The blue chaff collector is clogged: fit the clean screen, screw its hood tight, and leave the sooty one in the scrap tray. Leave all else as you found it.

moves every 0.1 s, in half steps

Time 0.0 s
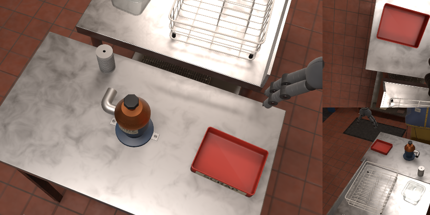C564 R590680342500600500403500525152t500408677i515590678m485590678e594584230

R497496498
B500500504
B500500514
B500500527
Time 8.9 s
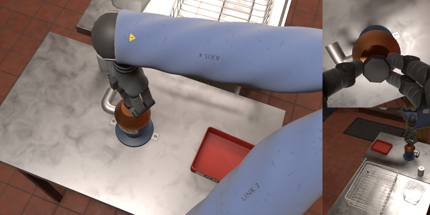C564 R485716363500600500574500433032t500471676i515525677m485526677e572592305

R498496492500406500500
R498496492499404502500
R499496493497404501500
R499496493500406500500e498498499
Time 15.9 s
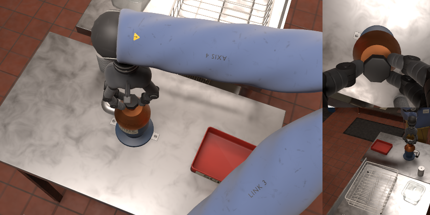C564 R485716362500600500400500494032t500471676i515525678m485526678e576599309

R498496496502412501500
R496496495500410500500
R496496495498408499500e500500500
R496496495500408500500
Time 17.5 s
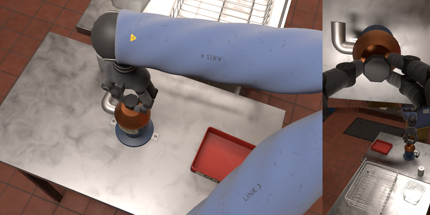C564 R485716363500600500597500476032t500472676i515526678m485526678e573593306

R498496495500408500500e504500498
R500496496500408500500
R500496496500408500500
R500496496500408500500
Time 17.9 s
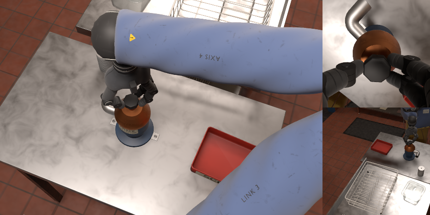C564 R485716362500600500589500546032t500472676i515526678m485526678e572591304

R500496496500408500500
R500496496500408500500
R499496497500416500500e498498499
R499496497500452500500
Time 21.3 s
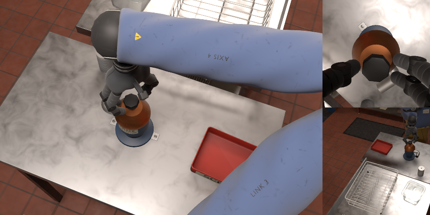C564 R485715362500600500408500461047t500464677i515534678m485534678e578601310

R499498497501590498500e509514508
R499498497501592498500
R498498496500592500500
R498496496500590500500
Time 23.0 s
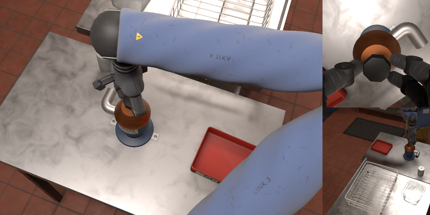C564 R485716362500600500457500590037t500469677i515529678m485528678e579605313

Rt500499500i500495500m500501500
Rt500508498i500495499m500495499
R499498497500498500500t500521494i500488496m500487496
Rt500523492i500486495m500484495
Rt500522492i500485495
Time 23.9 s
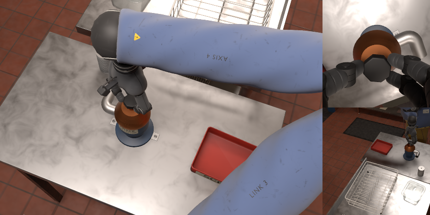C564 R485716362500600500429500570032t500472676i515526678m485526677e577600310

R498496499500408500500m500479493
R497496498500408500500
R497496498502412501500e513514505
R498496496502412501500
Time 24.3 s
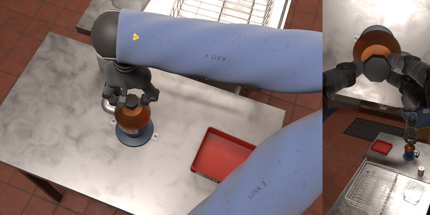C564 R485716362500600500400500508032t500472676i515526678m485526677e577599309

R498496496500410500500e506506501
R496496495498408499500
R496496495500408500500
R496496495500408500500
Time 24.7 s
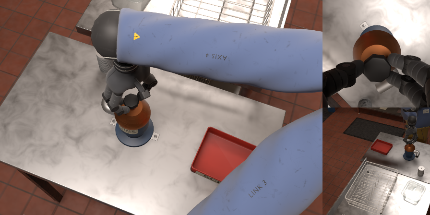C564 R485716363500600500419500441032t500472676i515526678m485526678e576598308

R498496496500408500500
R498496496500408500500e503502499
R497496494500410500500
R498496495500410500500
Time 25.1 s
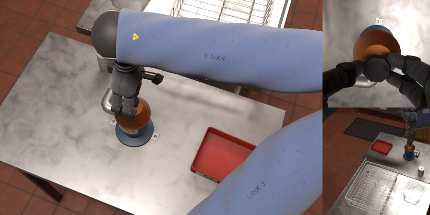C564 R485716363500600500477501403032t500471676i515526678m485526678e575596308

R498496495500408500500
R498496495500408500500
R498496495498408499500e501500498
R498496495498408499500
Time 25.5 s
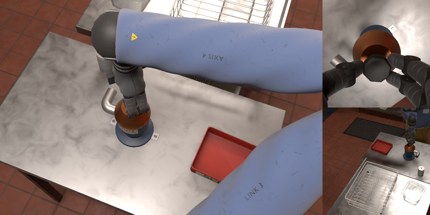C564 R485715363500600500547500412032t500471676i515526678m485526678e574595306

R498496495500410500500
R499496493500410500500
R501496494500410500500
R500496496500408500500
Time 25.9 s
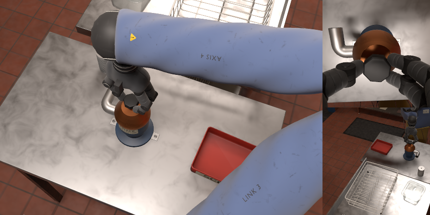C564 R485715363500600500593500463032t500471676i515526678m485526678e573593305

R500496496500408500500e500498500
R500496496498408499500
R500496496500410500500
R500496496500410500500
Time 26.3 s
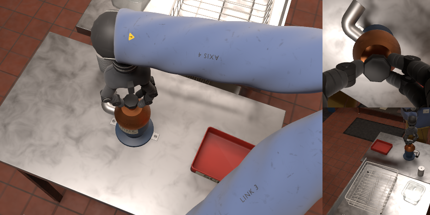C564 R485715362500600500595500533032t500472676i515526678m485526678e571590304

R502496497500408500500e499500497
R502496497500408500500
R502496497500410500500
R499496497500424500500
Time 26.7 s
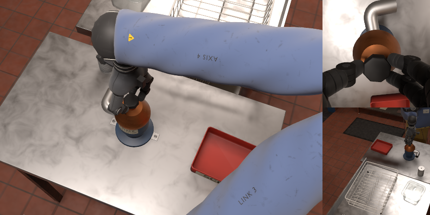C564 R485715362500600500550500586032t500472676i515526678m485526678e570589303

R499496497500460500500
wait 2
Rt500524491i500482494m500482494
Rt500510497i500492498m500492498
Rt500499500i500501500m500501500
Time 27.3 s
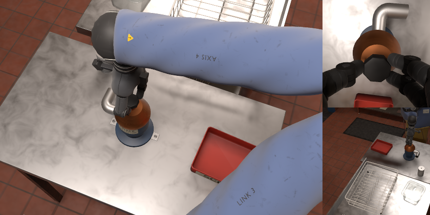C564 R485715362500600500534500594033t500471676i515526678m485526678e570588302

R499496497500508500500t500498500i500502500m500502500
R499498497500540500500t500498500i500503500m500503500
R499498497501576498500t500497500i500504500m500504500e515518511
R499498497501590498500t500495500i500506500m500505500e523532520
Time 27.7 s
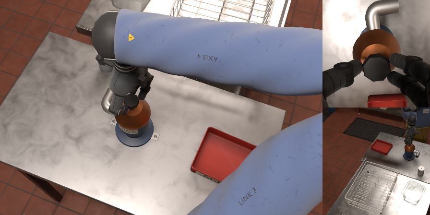C564 R485715362500600500554500584038t500468676i515529678m485529678e571590303

R498498499500592500500
R498496499500592500500t500499500m500503500
R498496496501592498500i500501500
R496496495501592498500e513516510
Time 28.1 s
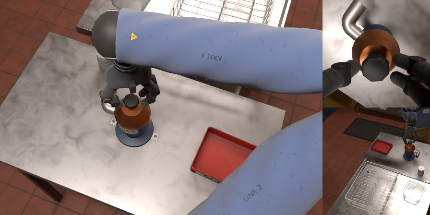C564 R485715362500600500598500520047t500464676i515534678m485534678e573593305

R498498496500592500500
R501500498500592500500
R499498497500592500500
R498496496501592498500
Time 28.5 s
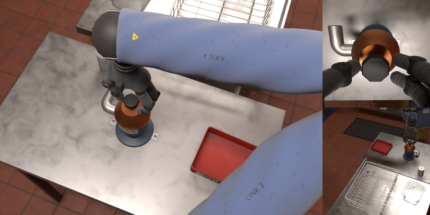C564 R485715362500600500587500450047t500465676i515534678m485534678e575595307

R498496496501592498500e509514508
R497496498500592500500
R498498499500592500500
R499498497501592498500
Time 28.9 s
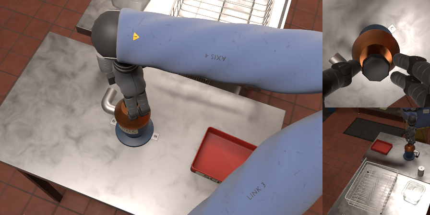C564 R485715362500600500533500406047t500465676i515534678m485534678e576597308

R499498497501592498500
R499496497500592500500e514518508
R499496497500590500500
R499498497500592500500
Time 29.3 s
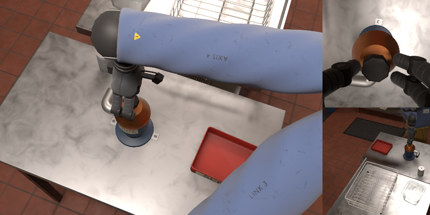C564 R485715362500600500463500407047t500465676i515534678m485534678e577599309

R497498498501592498500
R497498498501592498500e509514508
R498496496500592500500
R499498497500592500500
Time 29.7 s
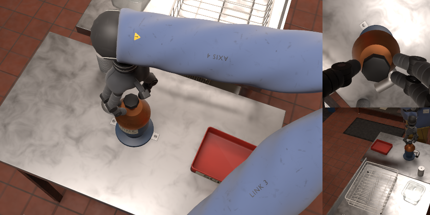C564 R485715362500600500411500455047t500465676i515534678m485534678e578600310

R499498497500592500500
R498498496500592500500e510516506
R498496496501592498500
R499496497501590498500
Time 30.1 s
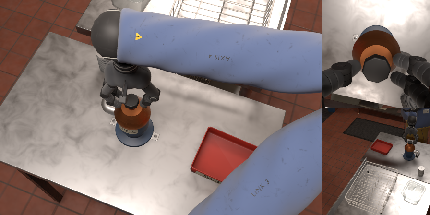C564 R485715362500600500403500524047t500465676i515534678m485534678e578601311

R499496497500590500500e512516507
R499498497500592500500
R499498497500592500500
R498498496502580501500
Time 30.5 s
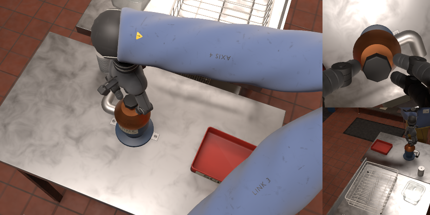C564 R485715362500600500442500582047t500465676i515534678m485534678e579603312

R498496496502546501500
hold
hold
Rt500501500i500498500m500499500
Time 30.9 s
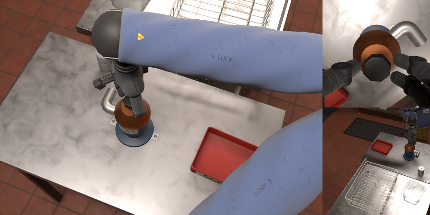C564 R485715362500600500460500592047t500465676i515534678m485534678e580603311

R498498499t500505500i500495500m500495500
hold
R498498496500498500500t500505500i500495500m500495500
Rt500499500i500495500m500495500
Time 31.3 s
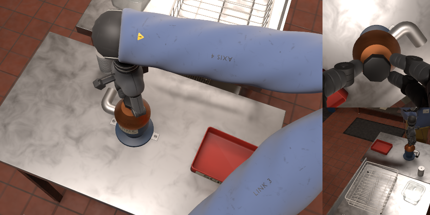C564 R485715362500600500459500591038t500469677i515529678m485529678e579603312

Rt500499500i500495500m500495500
R498498499t500501500i500499500m500499500
Rt500512497i500493498m500493498
R499498497501498498500t500523493i500485495m500485495
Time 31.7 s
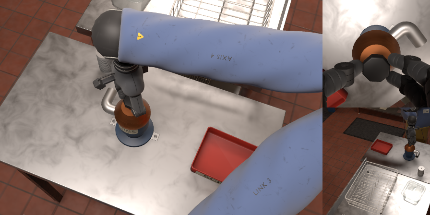C564 R485715362500600500459500591034t500470677i515526678m485526678e579603312

R499498497501492498500t500530488i500479492m500479492
R498496499500460500500i500479492m500479492e497492494
R498496499500426500500t500529488i500478492m500478492
R498496499500410500500
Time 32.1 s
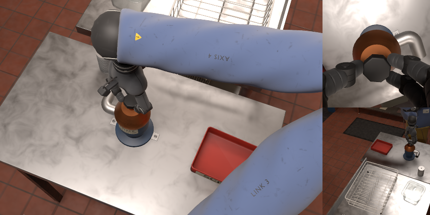C564 R485715362500600500427500569032t500471676i515525677m485526677e578601311

R498496499500406500500
R497496498500406500500
R497496498500408500500e501502498
R497496498500408500500
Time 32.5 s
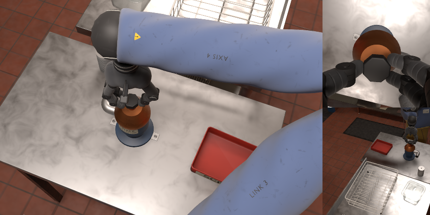C564 R485715362500600500401500512032t500471676i515525677m485526677e577599309

R498496496500408500500
R498496496500408500500
R498496496500408500500
R498496496500408500500e503502499
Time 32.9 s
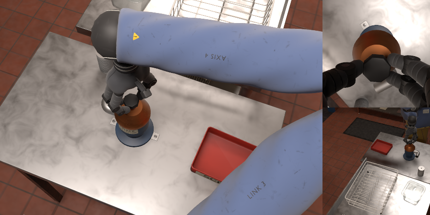C564 R485715363500600500422500437032t500471676i515525677m485526677e576597308

R498496496500408500500
R498496496500408500500
R498496496500408500500
R498496496500408500500
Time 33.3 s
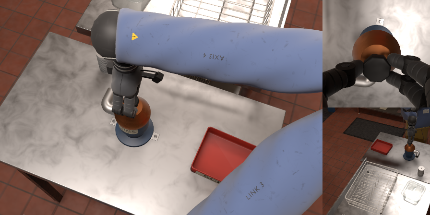C564 R485715363500600500483500402032t500471676i515525677m485526677e575595307

R498496496500408500500
R498496495500408500500e504502498
R498496495500408500500
R500496496500408500500
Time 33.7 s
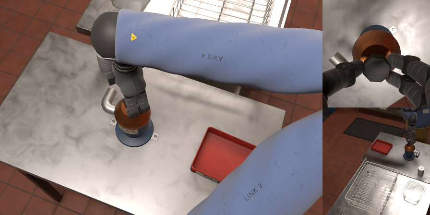C564 R485715363500600501552500414032t500471676i515525677m485526677e574594306

R498496495500408500500
R500496496498408499500
R500496496498408499500
R499496497500408500500e503500499
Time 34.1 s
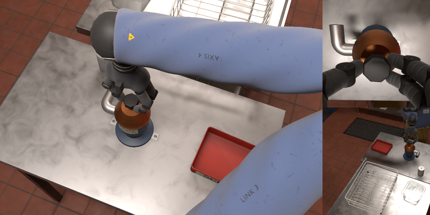C564 R485715363500600500592500461032t500471676i515525677m485526677e572591304

R500496496500408500500
R500496496500408500500
R499496497500408500500
R499496497500408500500
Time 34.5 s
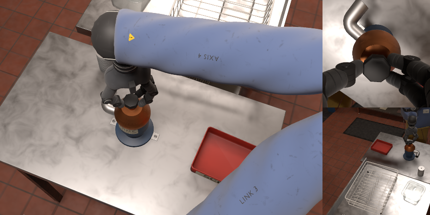C564 R485715362500600500592500540032t500471676i515525677m485526677e571590303

R499496497500408500500
R499496497500408500500e497498498
R499496497500410500500
R499496497500420500500
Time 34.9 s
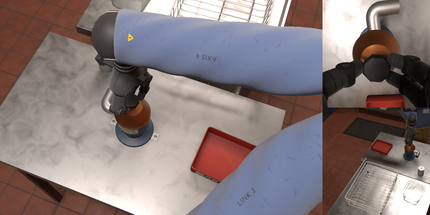C564 R485715362500600500545500589032t500471676i515525677m485526677e570588302

R499496497500454500500
hold
hold
Rt500526490i500481494m500480494e511514509
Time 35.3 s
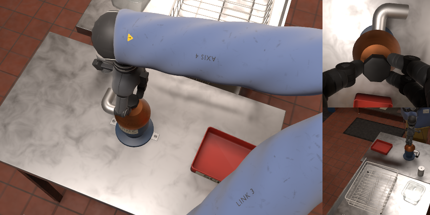C564 R485715362500600500533500594032t500471676i515525677m485526677e569587302

Rt500512497i500491498m500491498e515522513
Rt500499500i500501500m500501500
R499496497500508500500t500498500i500502500m500502500
R499498497501540498500t500498500i500503500m500503500
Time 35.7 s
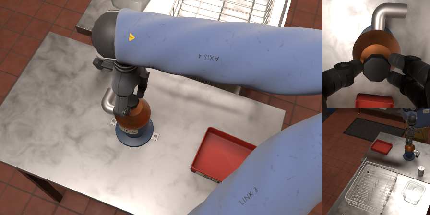C564 R485715362500600500540500592037t500468677i515528678m485528678e571589303

R499498497501576498500t500497500i500503500m500503500
R497496498500590500500t500496500i500506500m500505500e513518510
R498496499500592500500t500496500m500505500
R499498497500592500500t500499500
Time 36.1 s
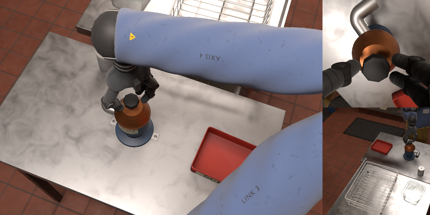C564 R485715363500600500589500546047t500464677i515533678m485533678e572591304

R498498496500592500500
R498498496501592498500
R498496496501592498500e511514509
R499496497500590500500
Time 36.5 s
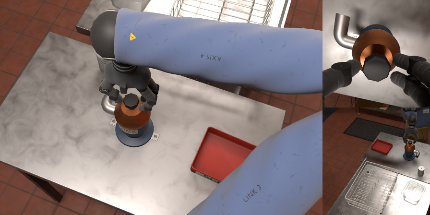C564 R485715362500600500597500476047t500464677i515534678m485534678e573593305

R499498497500590500500
R499498497501592498500
R497498498501592498500
R497496498500590500500e514518508
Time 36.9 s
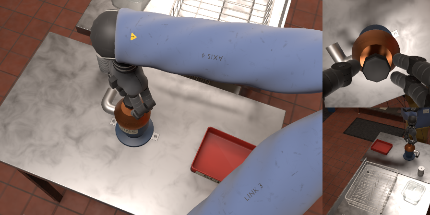C564 R485715362500600500558500418047t500464677i515534678m485534678e574594306

R499496497500592500500
R499498497500592500500
R498498496501592498500
R498498496501592498500e509514508
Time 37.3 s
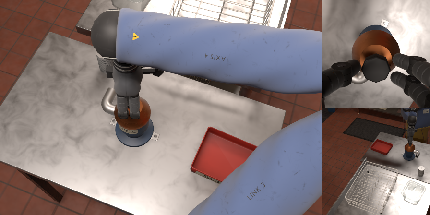C564 R485715362500600500490500400047t500464677i515534678m485534678e575596307

R499498497500590500500
R501498498500590500500
R498496499501592498500
R497496498501592498500e508514509
